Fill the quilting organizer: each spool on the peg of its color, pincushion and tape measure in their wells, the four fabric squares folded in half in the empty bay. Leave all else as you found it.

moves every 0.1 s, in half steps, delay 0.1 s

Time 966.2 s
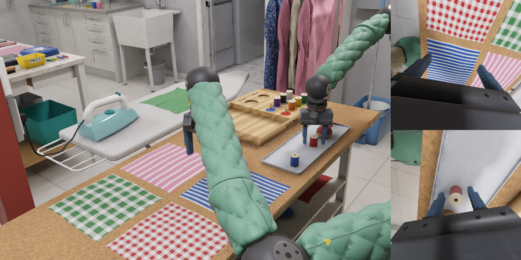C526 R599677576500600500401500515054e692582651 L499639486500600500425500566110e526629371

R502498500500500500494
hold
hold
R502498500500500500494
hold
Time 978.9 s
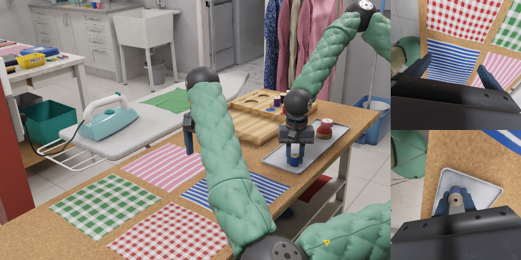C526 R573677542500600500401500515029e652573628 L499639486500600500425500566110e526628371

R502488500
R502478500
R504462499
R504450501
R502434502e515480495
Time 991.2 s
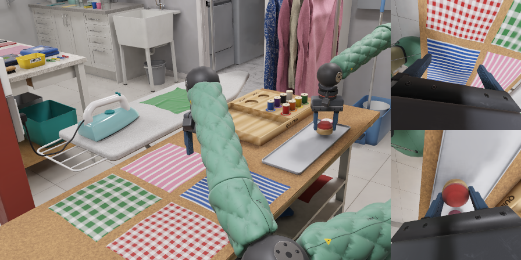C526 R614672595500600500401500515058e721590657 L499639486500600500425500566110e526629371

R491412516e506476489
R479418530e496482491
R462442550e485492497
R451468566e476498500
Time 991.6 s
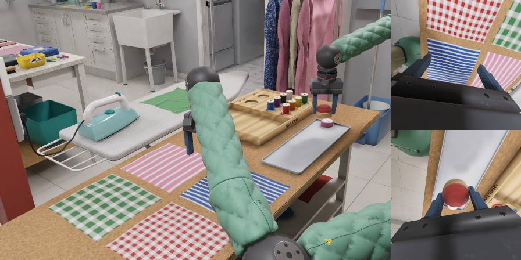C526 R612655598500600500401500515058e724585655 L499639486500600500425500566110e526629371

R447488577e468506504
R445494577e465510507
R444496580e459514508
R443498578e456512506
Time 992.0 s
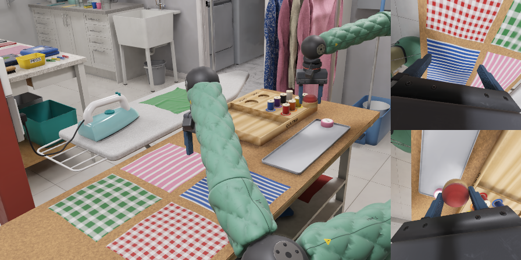C526 R601651612501600500401501515058e720585655 L498639486500600500425500566110e526629371

R443498578e454510504
R445498575e452510503
R444496580e449510501
R443498578e445510500
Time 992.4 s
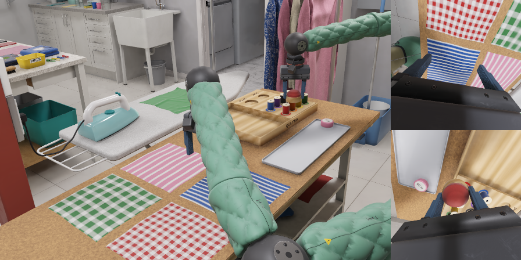C526 R589651628501600500401501515058e712587656 L498639486500600500425500566110e526629371

R445498575e445510500
R443496578e441512501
R445498577e439514499
R445498577e435516498
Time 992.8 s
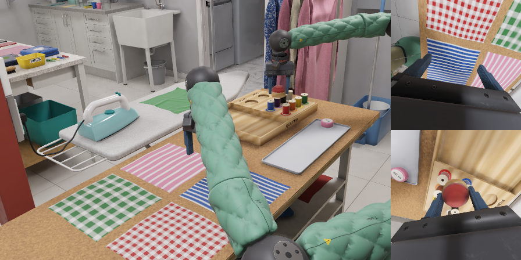C526 R577651644501600500401501515058e703588656 L498639486500600500425500566110e526629371

R445498575e432516494
R443496578e428518493
R445500575e425520491
R447508575e423524492
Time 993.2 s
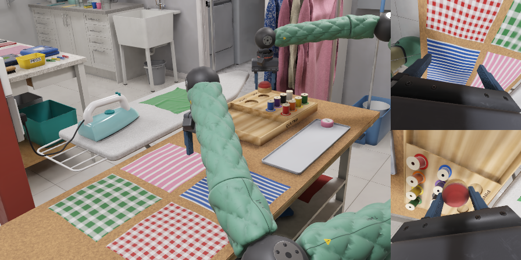C526 R565651659501600500401501515058e692591655 L498639486500600500425500566110e526629371

R456530561
R469550542
R486558523
R498552509
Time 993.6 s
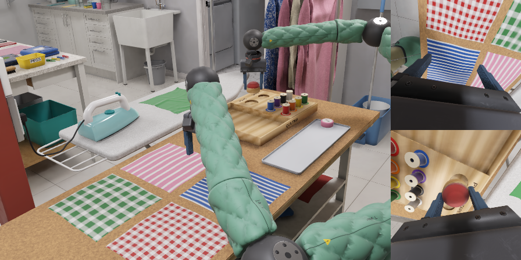C526 R556657672501600500401501515058e682595654 L498639486500600500425500566110e526629371

R504540499
R504524499
R502512500
hold
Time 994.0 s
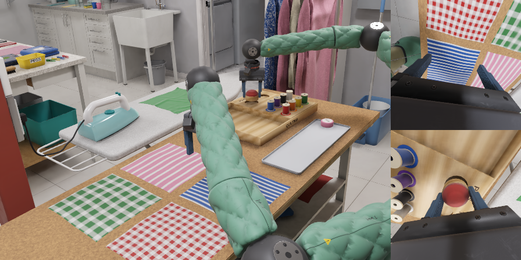C526 R555666673500600500401500515058e681600656 L499639486500600500425500566110e526629371

hold
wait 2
R504498499
R504502499
R504504499
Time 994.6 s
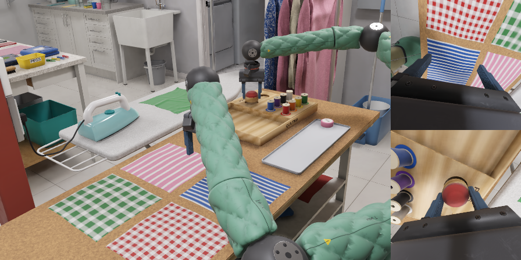C526 R555667673500600500401500515058e681600656 L499639486500600500425500566110e526629371

R502506500
R502506500
R502506500e485508497
R504506499e483506497
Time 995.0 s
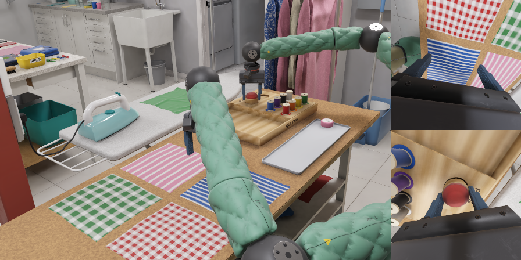C526 R555668673500600500401500515058e681601656 L499639486500600500425500566110e526629371

R504506499
R504506499
R502506500
R502504500
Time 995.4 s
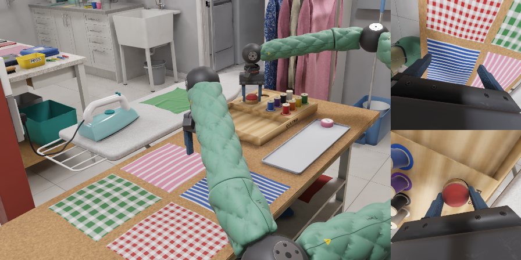C526 R555670673500600500401500515058e681601656 L499639486500600500425500566110e526628371

R502504500
hold
hold
hold
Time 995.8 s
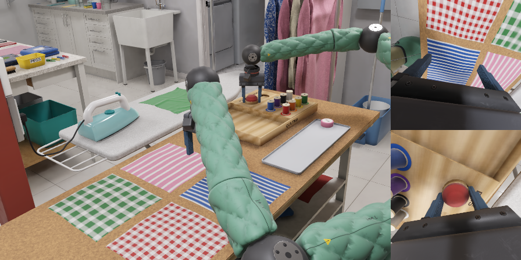C526 R555671673500600500401500515058e681601656 L499639486500600500425500566110e526628371

hold
R504500499500500500516
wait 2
R502500502
hold
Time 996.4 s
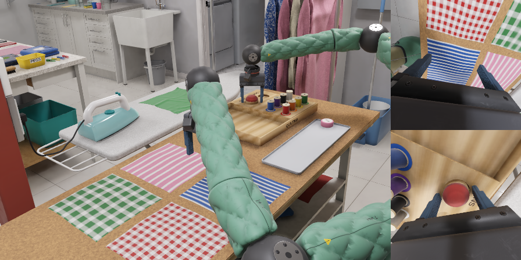C526 R555671673500600500401500515074e681601656 L499639486500600500425500566110e526628371

hold
R502490502
R502480500
R502464500
R504450499
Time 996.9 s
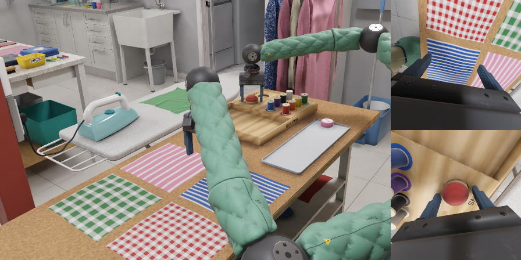C526 R555670673500600500401500515074e681601656 L498639486500600500425500566110e526628371

R506432499
R511426494e492476487
R529434480e513472492
R550454464
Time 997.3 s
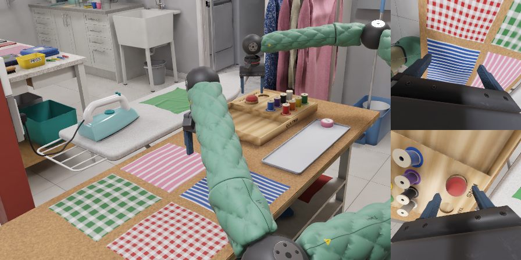C526 R555658672500600500401500515074e682596655 L499639486500600500425500566110e526629371

R569476453
R574492448
R573500446e557498510
R573502446e554498508
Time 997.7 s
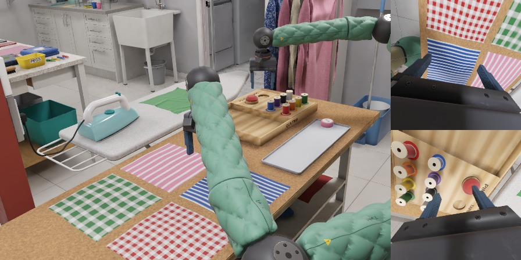C526 R567652663500600501401500515074e694592656 L499639486500600500425500566110e526629371

R573500446e554500506
R575502445e554504506
R575502445e554504506
R575502445e552508507
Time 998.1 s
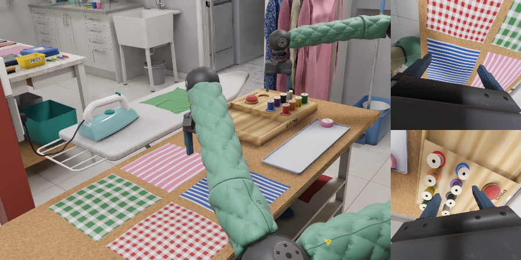C526 R582653652500600501401500515074e709591657 L499639486500600500425500566110e526629371

R573500446e552506505
R573502446e549508503
R573500446e549508501
R573500446e549512501
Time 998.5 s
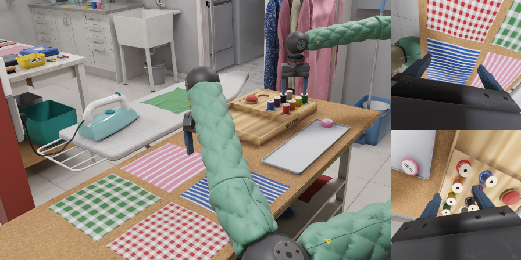C526 R597653641500600501401500515074e722592658 L499639486500600500425500566110e526629371

R573500446e547510500
R575500445e549510499
R575504445e549514499
R572510448e543518500
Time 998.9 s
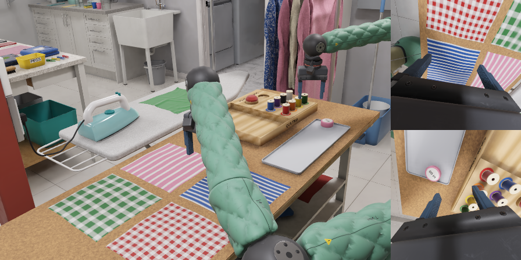C526 R611654630500600501401500515074e735594658 L499639486500600500425500566110e526629371

R561530456e535524504
R548552465e524528508
R531570478e506530511
R515576491e492528512
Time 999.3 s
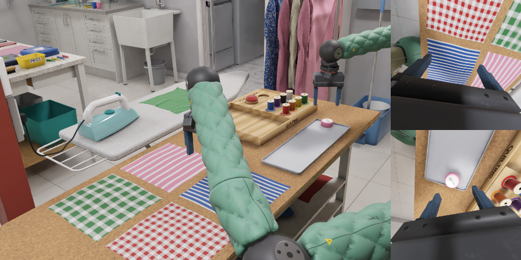C526 R622658621500600501401500515074e744598658 L499639486500600500425500566110e526629371

R506568497e486524511
R502556500e488520510
R502536500e485512507
R502522500
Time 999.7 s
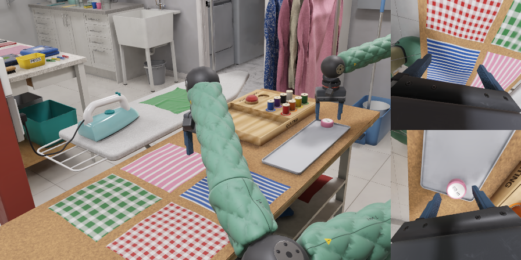C526 R625674619500600500401500515074e744603660 L498639486500600500425500566110e526629371

R502510500
hold
hold
hold
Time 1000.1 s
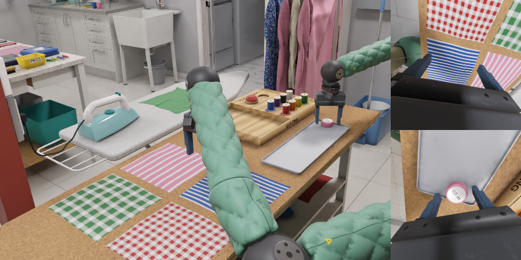C526 R625678619500600500401500515074e743604660 L499639486500600500425500566110e526629371

R502498502500500500494
hold
R502498500500500500494
hold
R504498499500500500494
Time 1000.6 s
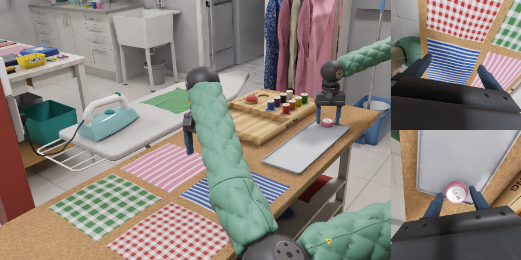C526 R625678619500600500401500515063e743605660 L499639486500600500425500566110e526629371

hold
R502498500500500502494
hold
R502498500500500500494
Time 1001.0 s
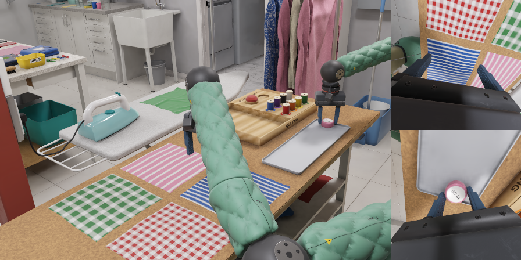C526 R625678619500600500401500515051e743605660 L499639486500600500425500566110e526629371

hold
R502498500500500500494
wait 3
R502488502
R502478502
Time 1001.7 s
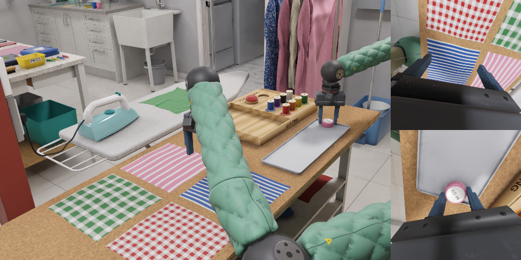C526 R625678619500600500401500515048e743605660 L499639486500600500425500566110e526629371

R504462499
R504448499e495480493
R502428500e498472490
R498416502e496470491
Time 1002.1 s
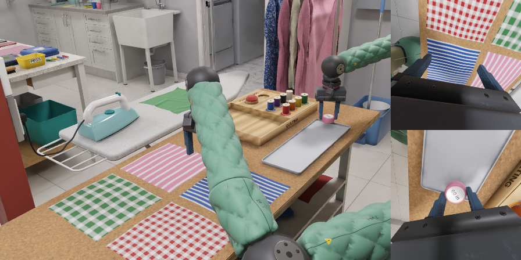C526 R625671619500600501401500515048e744603659 L499639486500600500425500566110e526629371

R490414514e490472492
R477418531e483472495
R463442552e467478498
R452468568e458484502
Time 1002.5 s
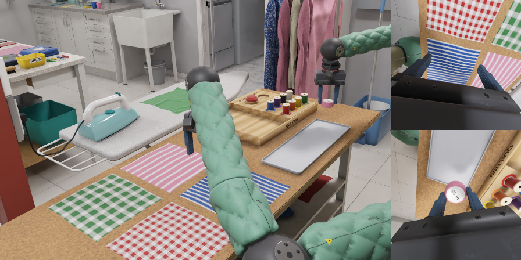C526 R624657621500600500401500515048e744597657 L499639486500600500425500566110e526629371

R445486577e450492505
R445494577e449496507
R445498577e444496506
R445498577e442498507
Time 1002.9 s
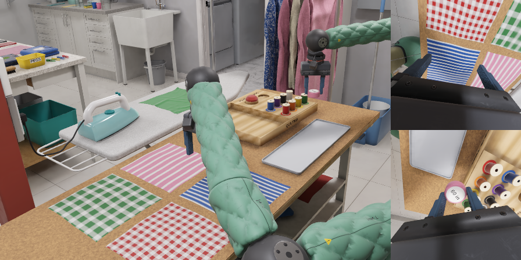C526 R612651637500600500401500515048e737595658 L498639486500600500425500566110e526629371

R443498578e440498505
R443498578e436498504
R445498577e436498504
R444498580e431500503
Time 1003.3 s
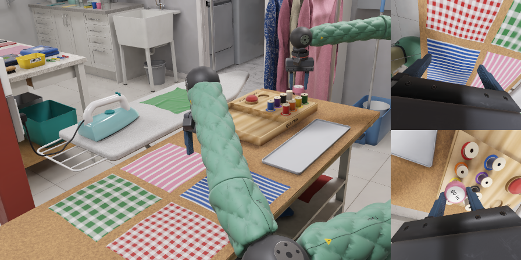C526 R600651653500600500401500515048e727594659 L499639486500600500425500566110e526629371

R445498577e429504503
R443498578e425506502
R445496575e423506500
R445498577e420510498
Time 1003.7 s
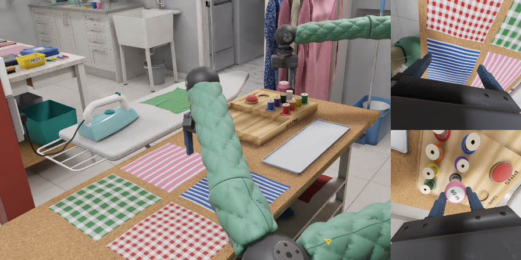C526 R589651667500600500401500515048e714594659 L499639486500600500425500566110e526629371

R445502577e418512497
R446506573e416514495
R458528561e427524499
R472552544e443532502
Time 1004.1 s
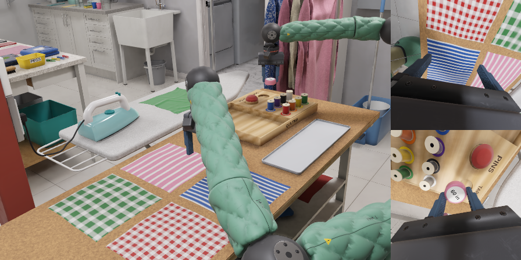C526 R576651684500600500401500515048e701595658 L498639486500600500425500566110e526629371

R486562525
R498554509
R504538499
R504524499
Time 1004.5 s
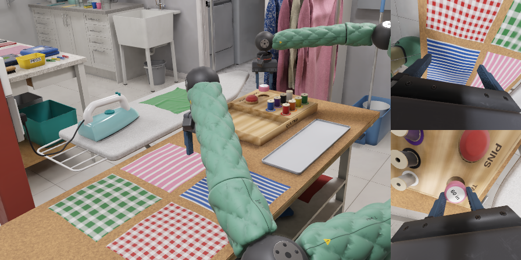C526 R571663690500600500401500515048e695600659 L498639486500600500425500566110e526629371

R502512500
hold
hold
hold
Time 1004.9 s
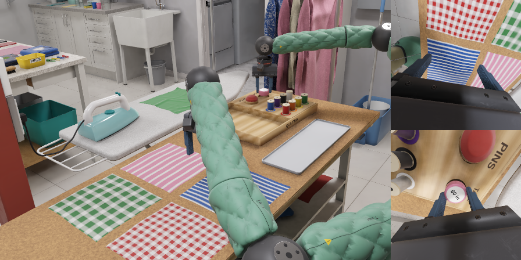C526 R571666690500600500401500515048e695602660 L498639486500600500425500566110e526629371

hold
R504500501
R502502502
R502506502
R502506500
R504506499
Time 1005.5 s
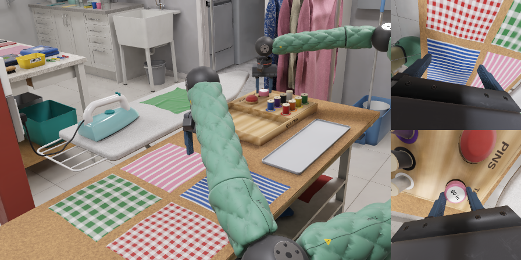C526 R571667690500600500401500515048e695602660 L499639486500600500425500566110e526629371

R504506501
R504506501
R502506500
R502508500
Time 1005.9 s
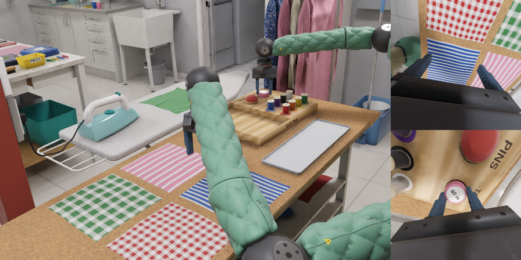C526 R572669691500600500401500515048e695603660 L499639486500600500425500566110e526629371

R502508500
R502506500
R502504500
hold
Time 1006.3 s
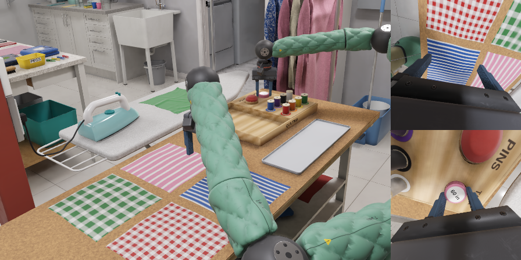C526 R571671691500600501401500515048e695604661 L499639486500600500425500566110e526629371

hold
R504500499500500500520
hold
hold
hold
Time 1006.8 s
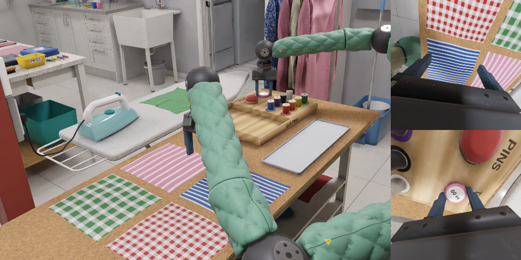C526 R572671690500600501401500515061e695604661 L499639486500600500425500566110e526629371

hold
hold
R502490500 L506498501
R502480500 L509498502
R502462500e482488493 L513498502
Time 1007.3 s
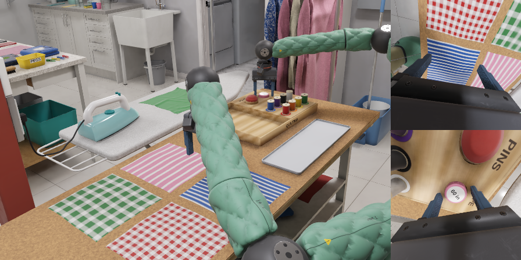C526 R571671690500600500401500515068e695604661 L499639486500600500425500566110e526629371

R504446499e484482491 L517500503
R504428497e484478489 L521502504
R504420491e484478489 L523502506
R505424471e490474488 L524502508
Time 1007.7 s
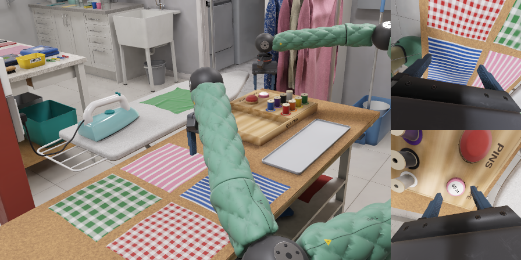C526 R571663690500600501401500515068e695599659 L501640487500600500425500566110e526629371

R504434444e496472489 L526504507
R506460422500504500500 L528504507
R506482409500510500500 L528504507
R507498403498512500500 L528506507
